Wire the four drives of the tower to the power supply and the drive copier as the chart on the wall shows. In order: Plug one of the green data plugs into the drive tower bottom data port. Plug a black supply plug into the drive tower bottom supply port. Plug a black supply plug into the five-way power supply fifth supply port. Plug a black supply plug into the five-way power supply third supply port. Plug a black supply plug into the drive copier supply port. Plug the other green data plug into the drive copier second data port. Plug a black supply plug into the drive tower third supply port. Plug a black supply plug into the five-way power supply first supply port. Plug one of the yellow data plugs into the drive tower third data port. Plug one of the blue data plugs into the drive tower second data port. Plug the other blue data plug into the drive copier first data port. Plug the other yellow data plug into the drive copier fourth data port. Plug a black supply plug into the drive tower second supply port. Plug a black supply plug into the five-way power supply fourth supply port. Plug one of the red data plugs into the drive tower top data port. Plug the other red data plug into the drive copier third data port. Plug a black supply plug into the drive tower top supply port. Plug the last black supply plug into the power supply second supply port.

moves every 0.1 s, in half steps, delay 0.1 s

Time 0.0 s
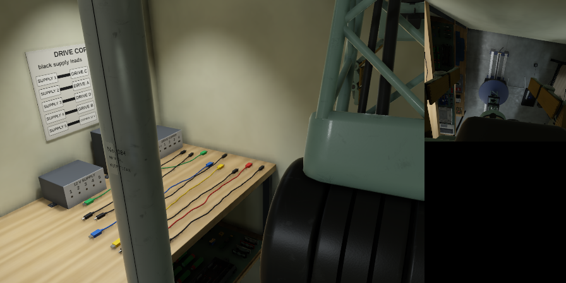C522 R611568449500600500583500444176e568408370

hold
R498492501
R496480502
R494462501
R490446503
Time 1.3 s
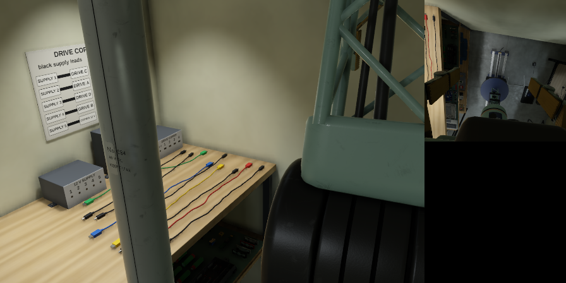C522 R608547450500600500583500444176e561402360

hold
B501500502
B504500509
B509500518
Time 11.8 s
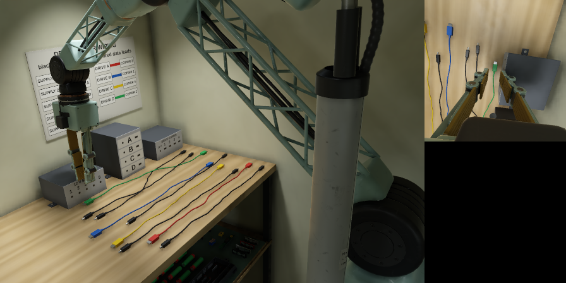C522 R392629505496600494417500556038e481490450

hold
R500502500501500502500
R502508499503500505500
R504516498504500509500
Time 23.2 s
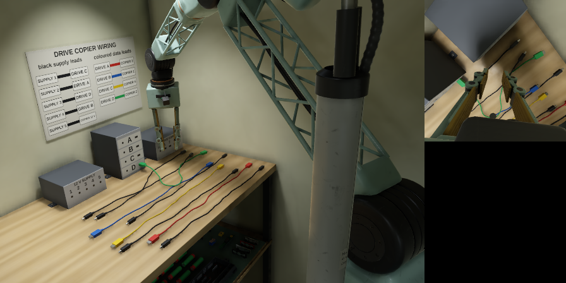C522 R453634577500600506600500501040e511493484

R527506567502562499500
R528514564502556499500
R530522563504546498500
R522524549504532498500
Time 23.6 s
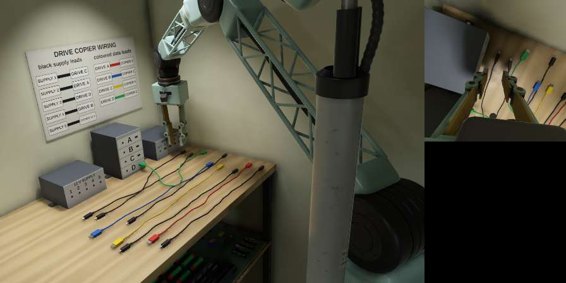C522 R460636591503600505591499458040e512502493

R513520531502520499500
R506510517
R501504506
R499500498504500500500
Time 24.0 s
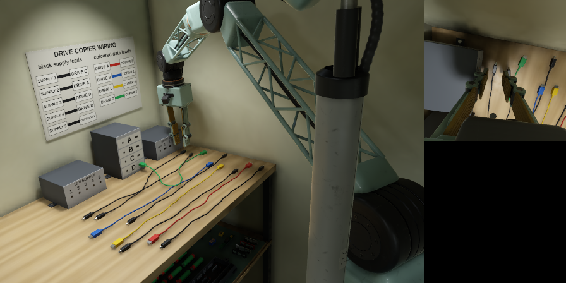C522 R463639597504600504584499446040e512509499

hold
hold
R500498500500500500477
hold
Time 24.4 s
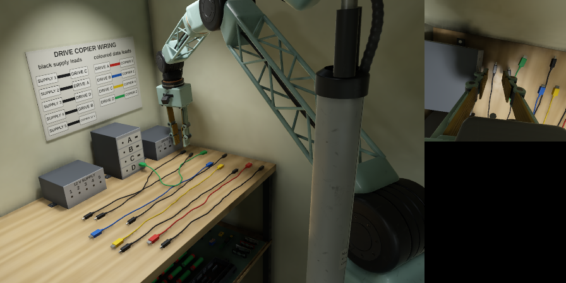C522 R462639597504600506584500446040e512507498

R501500502
hold
hold
hold
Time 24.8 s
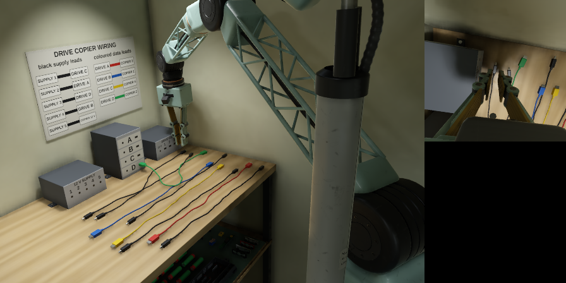C522 R463639597504600506584500446017e512508498

R500502500
R498512501500504500500
R496526502500508500500
R497536504500506500500
R499536503500504500500
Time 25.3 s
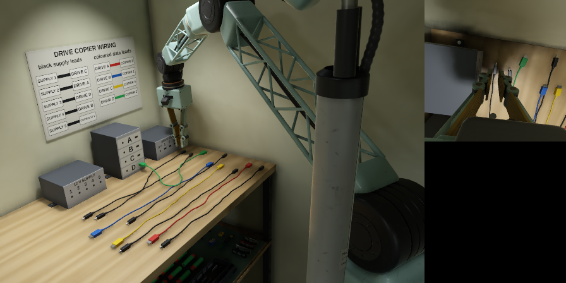C522 R462642598504600506583500444017e512509499

R500532500
R500526500
R500514500
hold
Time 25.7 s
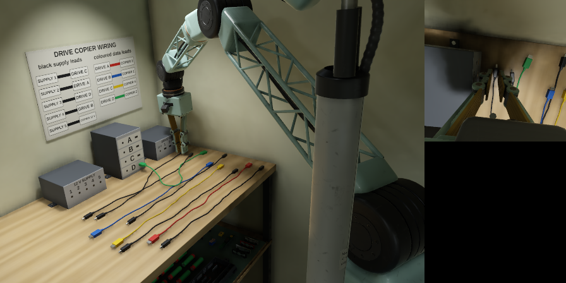C522 R462649598504600505582500442017e511513501

hold
R500500500500500500483
hold
hold
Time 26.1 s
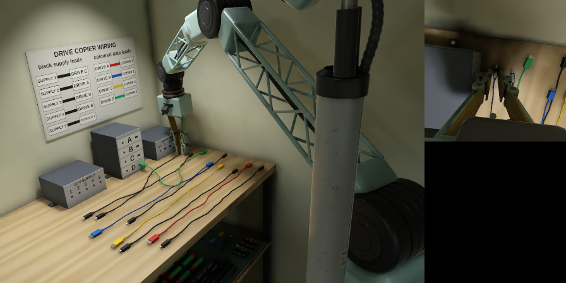C522 R462649598504600505582500442017e511513501

hold
hold
hold
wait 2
R500484500500494500500
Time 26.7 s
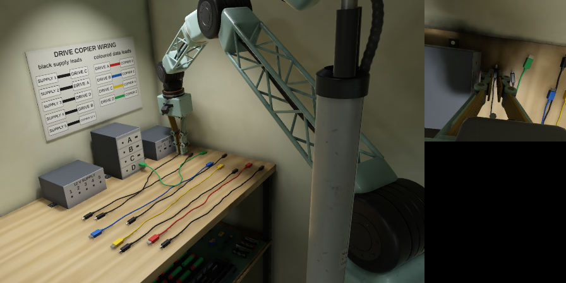C522 R462649598504600505582500442010e511513501

R499464498500482500500
R500436491500468500500
R501422484500454500500
R503416470500442500500
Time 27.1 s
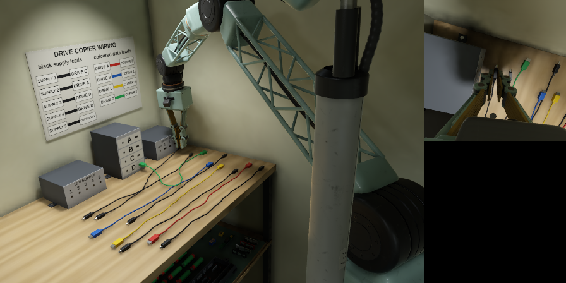C522 R462640597503600507591500458010e512508498

R500420460497436499500
R498424452497434499500
R494432447496434497500
R481454431496434497500
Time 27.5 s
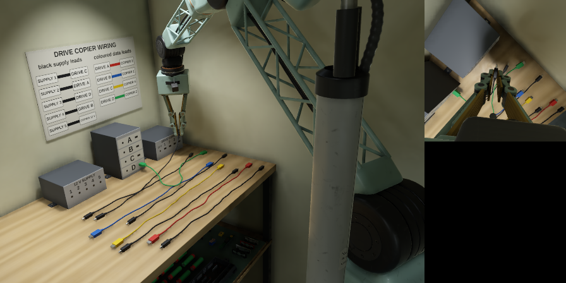C522 R462622588499600508600500506010e517494488

R464484415497436499500
R449520403497444499500
R440542403497456499500
R435558403496462500500
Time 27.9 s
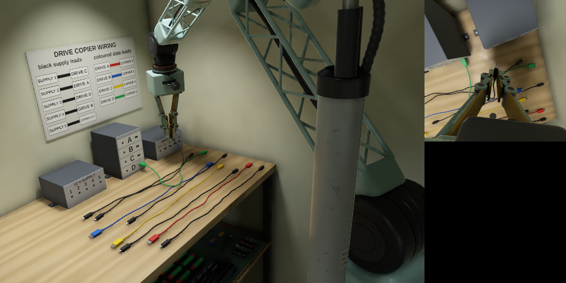C522 R453621569497600508587499549010e516484476

R437558402496462500500
R436558404496462502500
R433558411496464502500
R427552436496470502500
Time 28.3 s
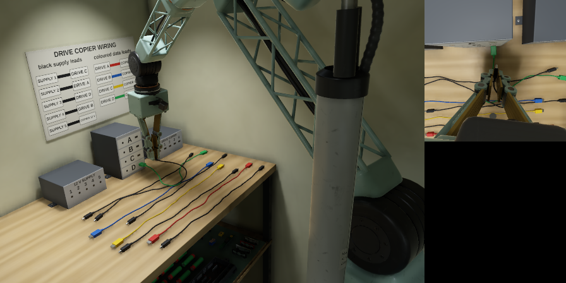C522 R439634548496600505569499572010e507484469

R425546466496478502500
R438532493497486504500
R456518506499494503500
R480504505500498504500
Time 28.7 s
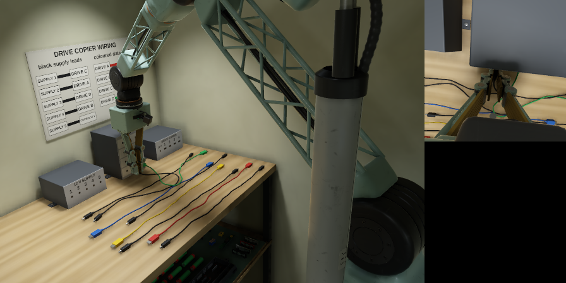C522 R425643541496600503557499582010e496490468

hold
hold
R501500502
hold
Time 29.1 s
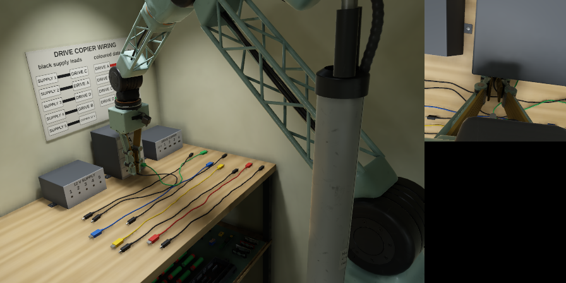C522 R423643542494600504557500582010e495491469

hold
hold
hold
hold
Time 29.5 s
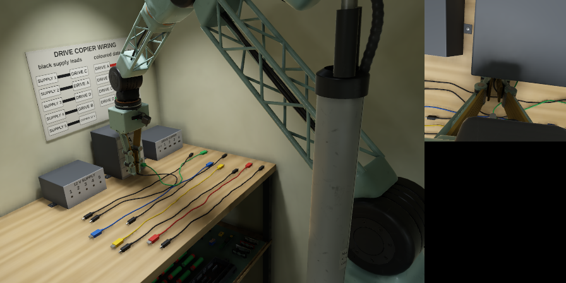C522 R423643542494600504557500582010e495491469

hold
hold
R494500505
R487502509
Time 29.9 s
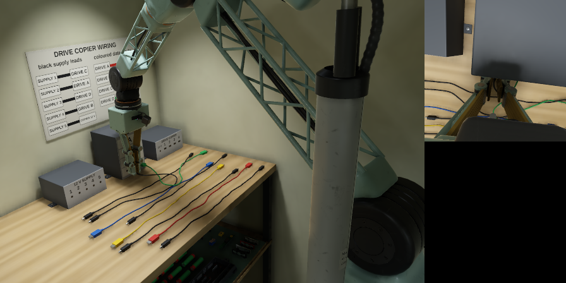C522 R423643542494600504557500582010e495491469

R485502510
R487502509
R488500508
R488500511
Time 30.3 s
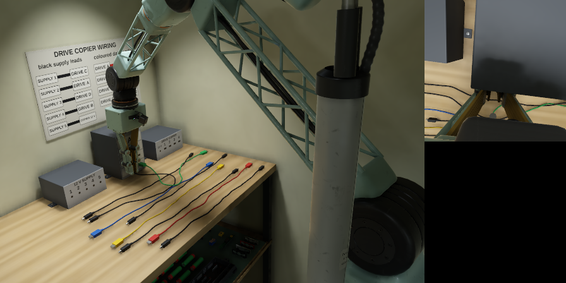C522 R420643544495600503557500582010e493494470

R484500513
R482500513
R488500511
hold
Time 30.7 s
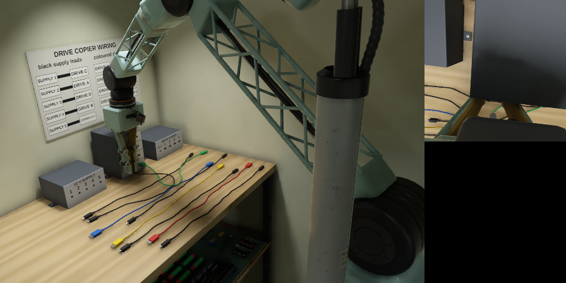C522 R419643545497600502557501582010e491496471

hold
R496500504
R503500501
R504500498
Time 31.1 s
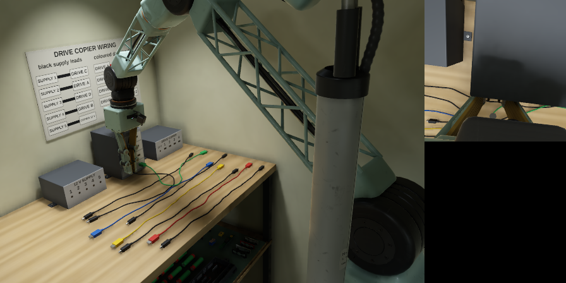C522 R419644545495600503557500582010e492495471

hold
hold
R499500503
R497498504500500500510
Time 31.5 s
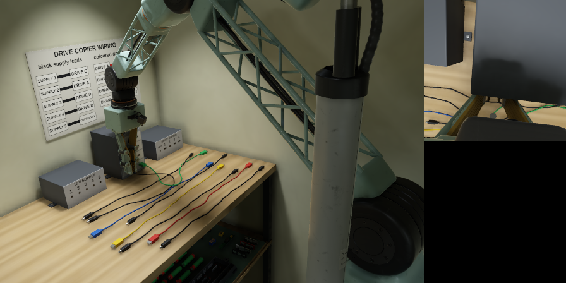C522 R419644545494600504557500582010e493494470

R499486503500500500505
R501472497502498499530
R509466478502488499500
R514470457500474500500
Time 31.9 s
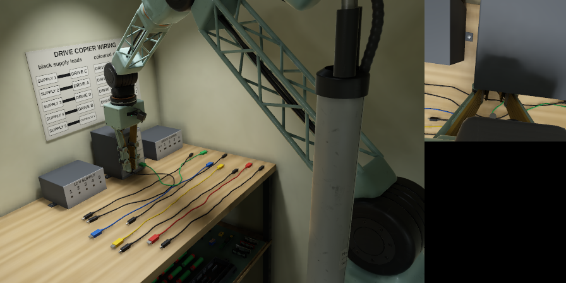C522 R419640544495600504556500583015e493493470

R519476435500456500500
R517480418500444500540
R498486411497438499530
R479492414496436497500
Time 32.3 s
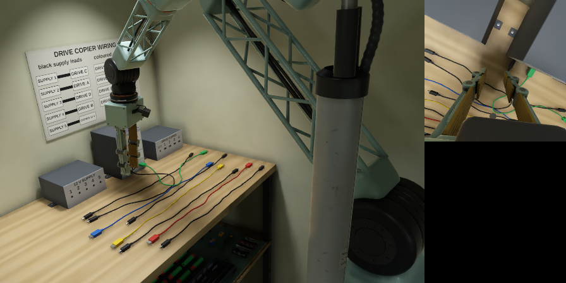C522 R423635529493600503523499597056e498484461

R463498418496436497500
R455498420497434499500
R454500422497434499500
R454500422497436499500
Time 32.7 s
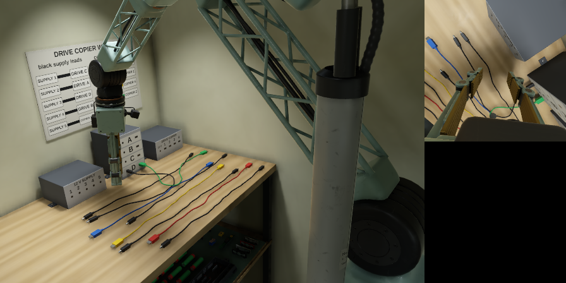C522 R415634511493600499473499596070e495480452

R453500420497436499500
R453502420496438500500
R456514426496442500500
R460522433498450501500
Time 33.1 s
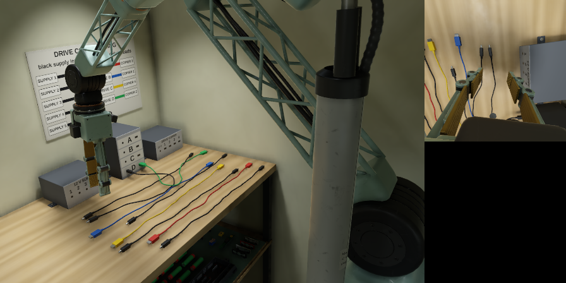C522 R404634494496600496432500573070e488481444

R469522448498466501500
R480518465496480502500
R490512485496490502500
hold
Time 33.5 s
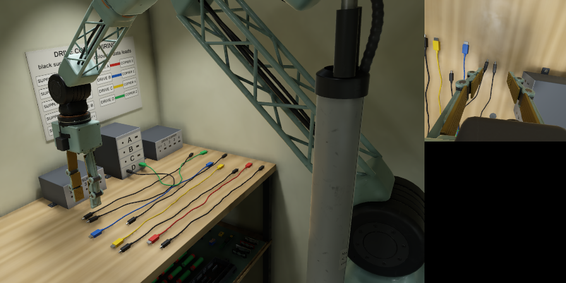C522 R399639484497600495416501554070e482483440

hold
hold
R500500500500500500460
R500498500500500500460
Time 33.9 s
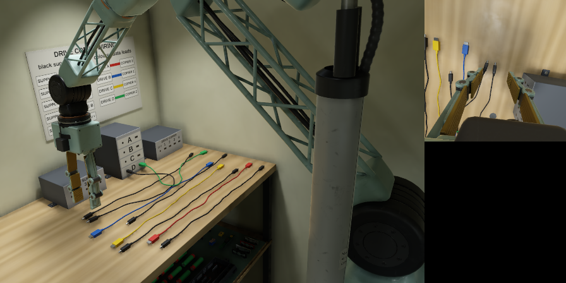C522 R398639484497600494416500554070e482484440

R500500500500500500460
R500500500500502500462
hold
hold
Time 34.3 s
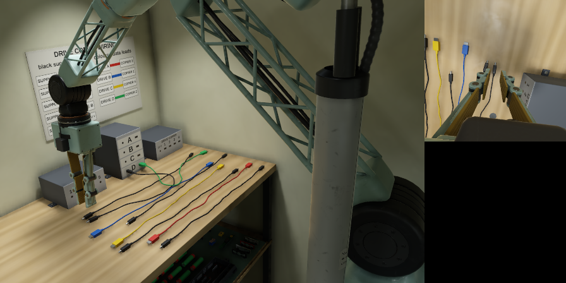C522 R398639484497600494416501555021e482484440

R500502500
R500514500
R502526499
R502534499
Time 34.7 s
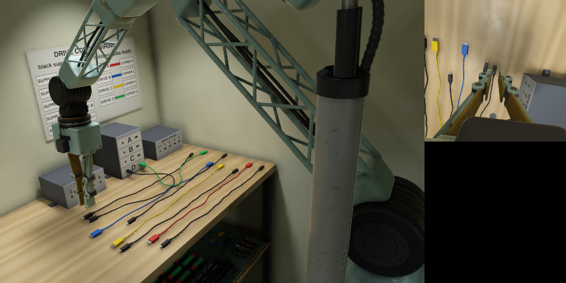C522 R398641484497600494416501555019e481484440

R502534499501502502500
R502534499
R502528499
R500514500
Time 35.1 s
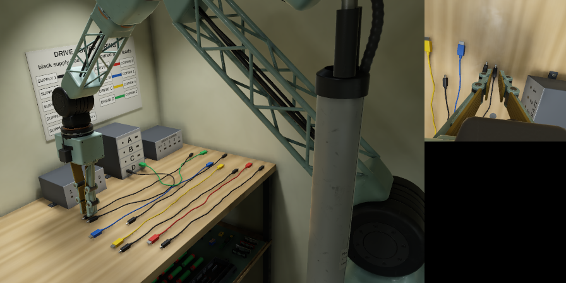C522 R399648484496600494417500555019e479487442

hold
hold
R500500500500500500481
hold
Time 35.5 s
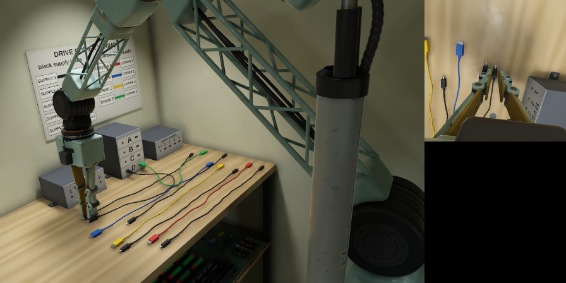C522 R399649484496600494417500555019e478487442

hold
hold
hold
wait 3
R500484500500508500500
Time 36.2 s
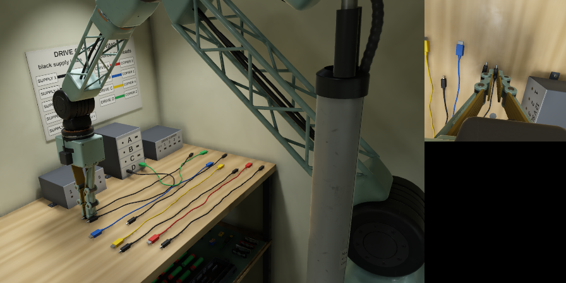C522 R399649484496600494417500555010e478488442

R500466500500516500500
R503442501500530500500
R505428502499544498500
R512420505497554499500
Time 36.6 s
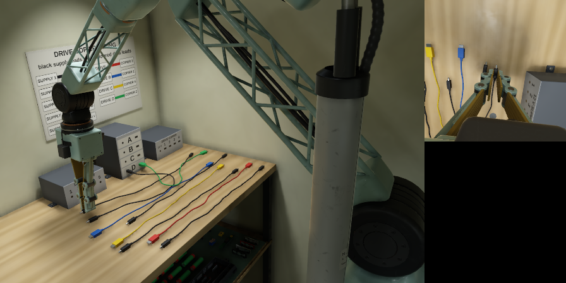C522 R399642484495600495425499566010e482484440

R513424509499560498500
R514428511499564498500
R515434512499566498500
R518456522499564498500
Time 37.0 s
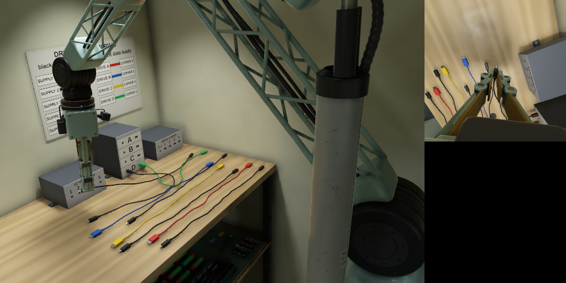C522 R402625485493600497461500592010e491475436

R518484531499564498500
R519522546499564498500
R521554559502564499500
R523578572502562499500
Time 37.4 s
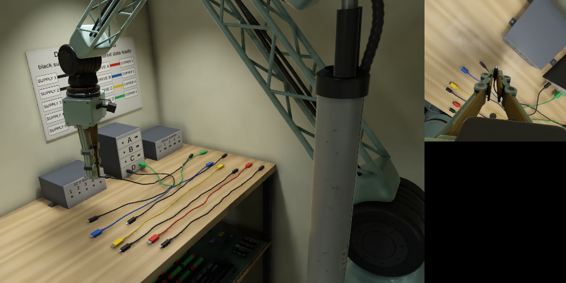C522 R406621492493600500510501600010e494473437

R518584576503558501500
R505570580503544501500
R489548575503530501500
R482524558504518500500
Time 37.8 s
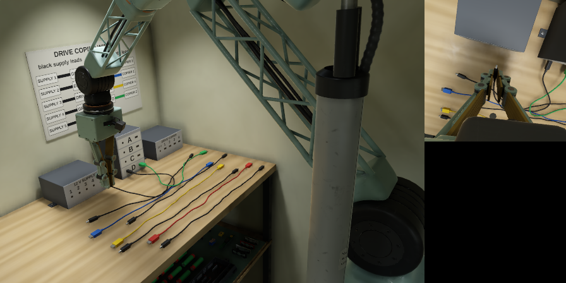C522 R409638508494600501550502587010e489483450

R480512537
R488502515505502502500
hold
hold
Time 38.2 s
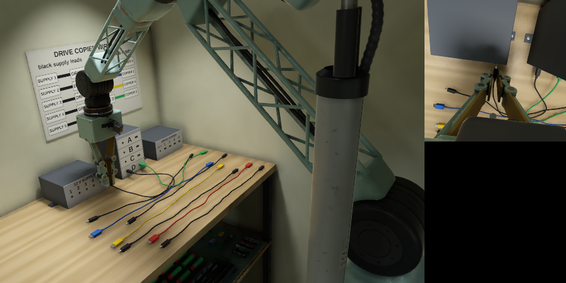C522 R406641517495600503558500582010e486489455

hold
hold
hold
R493500504
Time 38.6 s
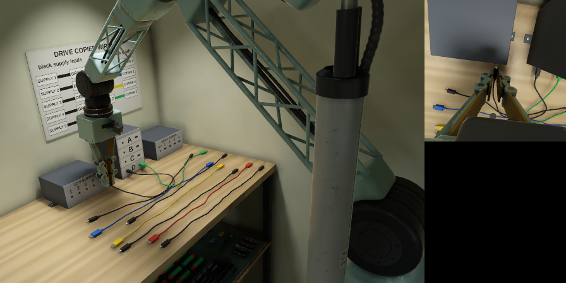C522 R406641517494600504557500582010e486488454

R486500507
R484500508
R486502507
R487500509
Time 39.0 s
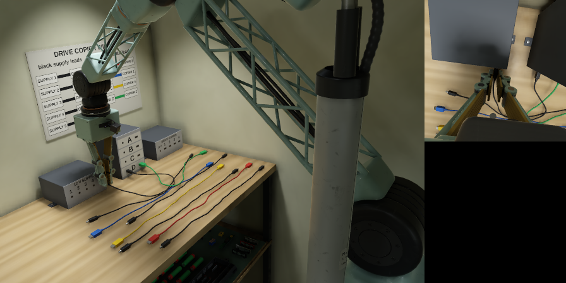C522 R403641518495600503557500582010e484490455

R487500509
R484500513
R482500513
hold
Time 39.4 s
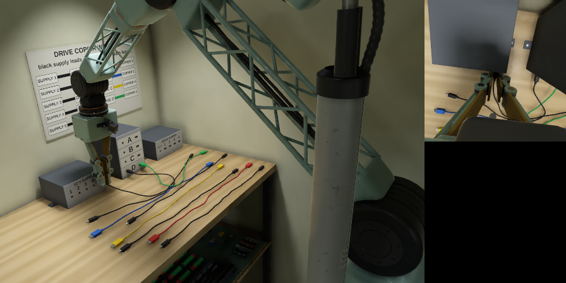C522 R401641519496600503557500582010e483492456

hold
R496500504
R502500499
hold
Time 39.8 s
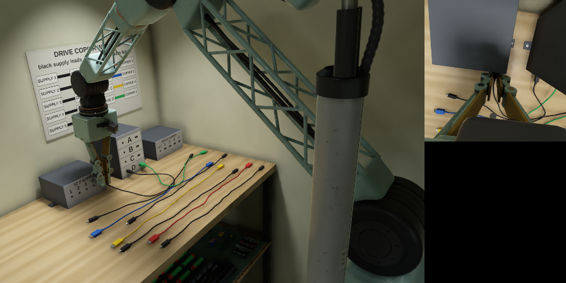C522 R401641519495600503557500582010e483492456

hold
R502498499
hold
hold
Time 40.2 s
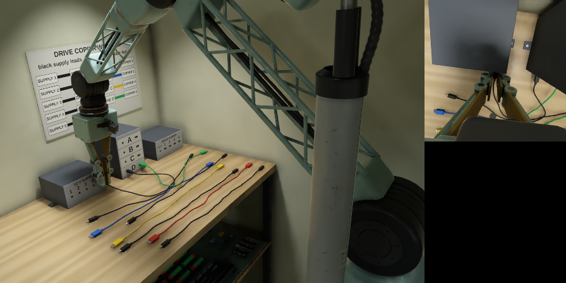C522 R401641519494600504557500582010e484491456

R498498501
R496496502499500498510
R498484501500500500505
R501470497501498502530
